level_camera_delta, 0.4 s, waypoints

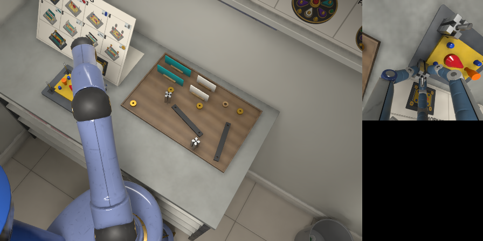R -249 1170 656, -2 100 6, -85 -5 53, 23, tips 0 -18 146, 17 10 146, -17 10 146. Base. Camera 2079, 7 91 40, 100 -7 0

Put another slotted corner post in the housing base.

R500496500500500500511t500494500i505503500m495503500 B500500500
